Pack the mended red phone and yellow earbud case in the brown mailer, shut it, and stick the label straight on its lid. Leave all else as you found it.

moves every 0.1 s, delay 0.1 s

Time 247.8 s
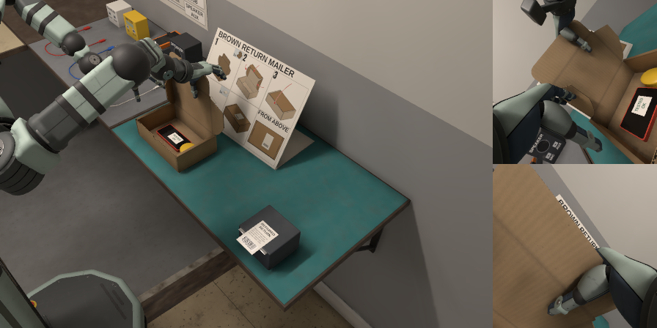C546 R477700532526594522572466560081t513489603i518589604m503590606r489590602e445627447 L433715541539591512413541472081t513511603i518417606m503410605r489410602e342637555

L515503496503494493500i502493498
L514502496502494495500i502492497
L511501497501495497500i501492497
L507501498501496498500
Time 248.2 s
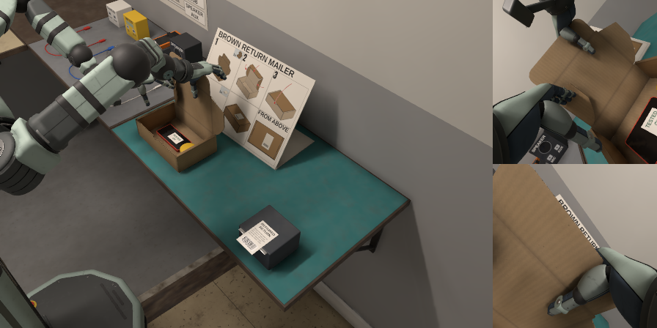C546 R477700532526594522572466560081t513489603i518589604m503590606r489590602e445627447 L439716540545587519420548466081t513511603i519412605m503412605r489410602e349641554

Li500494498
Lm501498500
Li499495498
Lm500499500
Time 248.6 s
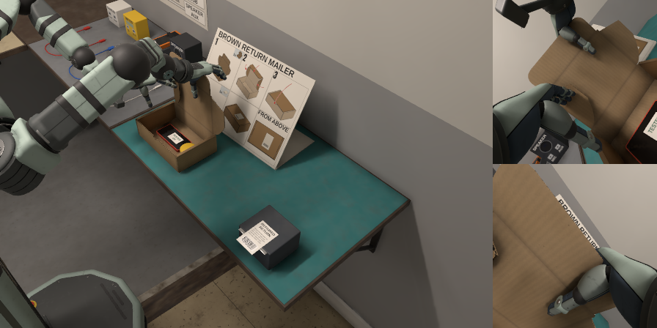C546 R477700532526594522572466560081t513489603i518589604m503590606r489590602e445627447 L439716540545587520421549464081t513511603i519410604m504410605r489410602e350641553

hold
R499505498 L498499500500501500500
R498502497 L493499500500502501500i499498499
R498497497 L485497498499503504500
